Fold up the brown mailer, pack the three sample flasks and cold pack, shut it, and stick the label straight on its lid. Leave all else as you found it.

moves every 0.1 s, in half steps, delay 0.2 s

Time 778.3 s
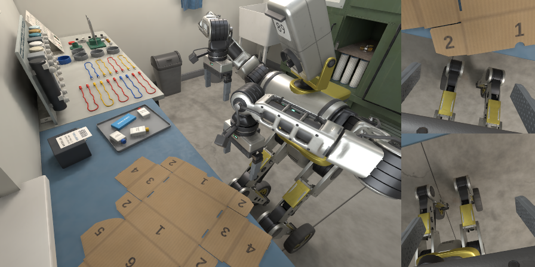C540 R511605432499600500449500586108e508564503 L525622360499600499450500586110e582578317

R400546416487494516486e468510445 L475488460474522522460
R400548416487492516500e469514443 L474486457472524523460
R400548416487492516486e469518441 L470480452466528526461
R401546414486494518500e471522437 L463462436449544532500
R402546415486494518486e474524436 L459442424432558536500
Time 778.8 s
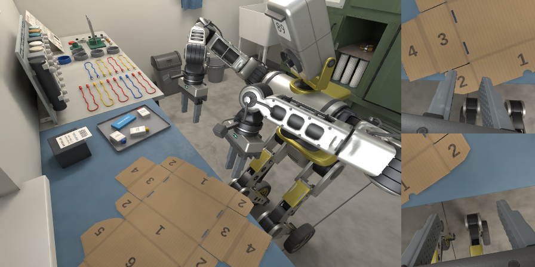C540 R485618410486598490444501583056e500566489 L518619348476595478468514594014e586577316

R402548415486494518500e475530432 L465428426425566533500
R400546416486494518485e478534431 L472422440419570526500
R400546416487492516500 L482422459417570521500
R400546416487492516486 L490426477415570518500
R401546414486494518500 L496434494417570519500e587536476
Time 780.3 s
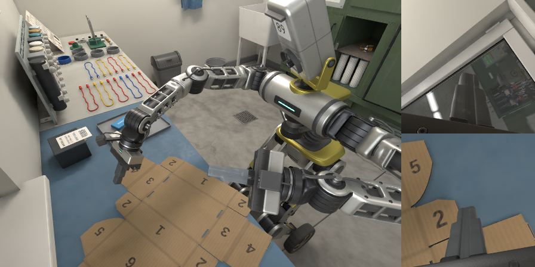C540 R430644361460584464433500574000e492595441 L501584321402492520479554419000e627595304

L480588529398542497500
L488598521400544493500e448470506
L495604513401548489500
L503606499404552486500
L510608485408554483500
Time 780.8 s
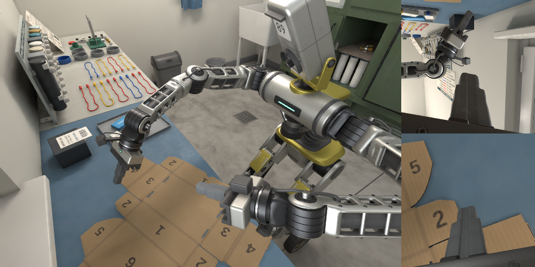C540 R429644361460584464433500574000e492595441 L496607328417531547445470422000e615590304

L517604472409558479500e439468519
L522596459411560474500e437466525
R500500500 L531580443414560466500e437476525
L538564429419562460500e437488525
L540548419421562456500e439492525
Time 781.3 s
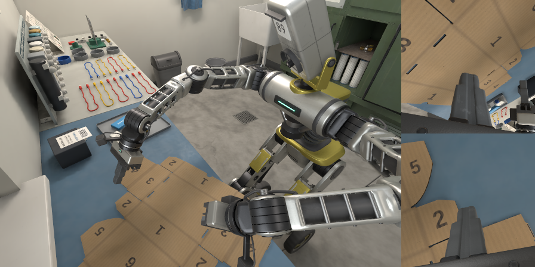C540 R429644361460584464433500574000e492595441 L501635321454582534413450503000e599583308

L539536417426556454500e446496524
L526518444452536468500
L510506480481514488500
hold
hold
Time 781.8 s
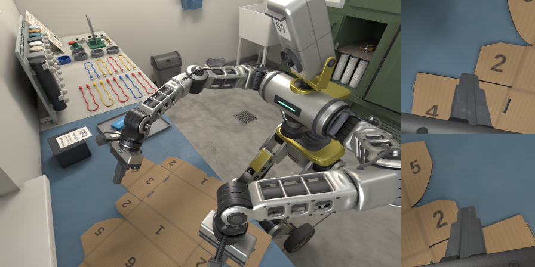C540 R429644361460584464433500574000e492595441 L510645303493599491419500559000e585581314

L500502500
hold
L500502500
L500502500
L500502500
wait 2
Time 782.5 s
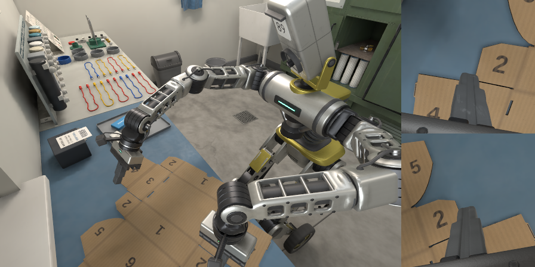C540 R430644361460584464433500574000e492595441 L510645303493599490419500559000e585581314

R500532500 L497532501e497524492
R499562502499502502500 L497560503e494540487
R501568503 L497564503
R505546504 L498546506
R510524506501500498500 L500526511500502500500
R516510513501500496500 L500508515
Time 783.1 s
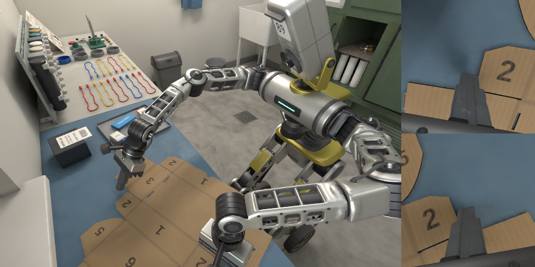C540 R430654362459584464434500575000e491599442 L509655303493599490419500559000e584587312

R523506528507502492500 L500506522503508499500
R530506548512504485500 L501506526503512499500
R539508565516506481500 L500506532503516499500
R545508576520506478500e493470545 L501506537503520499500
R553508585522506472500 L499506540503524499500
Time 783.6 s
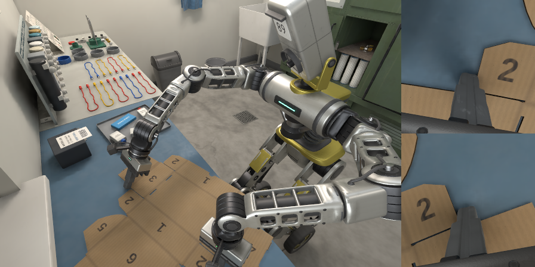C540 R434657368463587468435500576000e489596448 L509657306492599490422500563000e584587312

R557508589522508472500 L500506545500524500500
R557508589522508472500 L498506549500524500500
R559508585519508473500 L499506547503524499500
R554508575514510482500 L496506543503520499500
R547508566509512488500 L497506540503518499500
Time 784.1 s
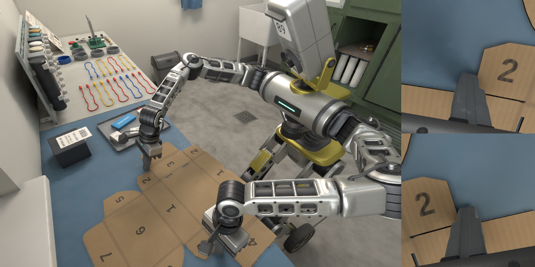C540 R448657389481597486440500580000e487590461 L509657314490599491436501577000e584587312

R536506551505510493500 L498506533503514499500
R527506534501508496500e504486529 L499506525503510499500
R516506519 L499506519
R507506509
hold
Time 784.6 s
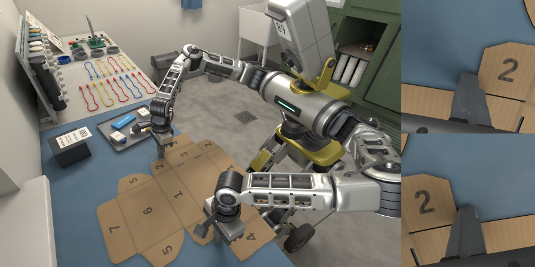C540 R458658404488599493447500585000e487586474 L508657321490599492447501585000e583586313

hold
R507506505503502499500 L500506511
R510506508 L502506511504502500500
hold
R505504504 L501504509503502499500
R499488504 L499490504
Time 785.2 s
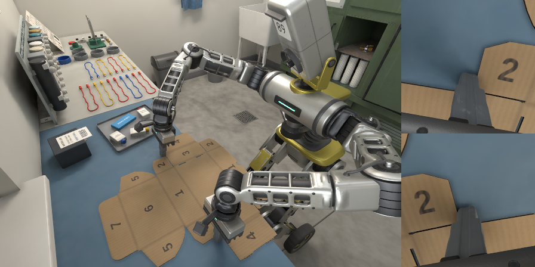C540 R459658405488599493449500586000e488585475 L509657322489599493448501585000e583586313

R489470502498504495500 L500470506
R476452495490526481500 L513446539e512464509
R469450490486548464500 L531440585501500498500e511452515
R468462488483558455500 L540460617502500494500e501458520
R470476484481560454500 L543486626506500491500e487470523
